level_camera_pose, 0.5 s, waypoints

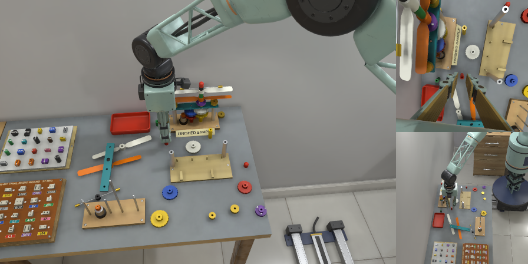R -103 818 664, 0 100 0, 9 0 -100, 28. Base. Camera 879, 0 78 63, 100 -1 0
R474704416500600500509500400028 B500500500

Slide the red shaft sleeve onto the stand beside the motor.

R474710416
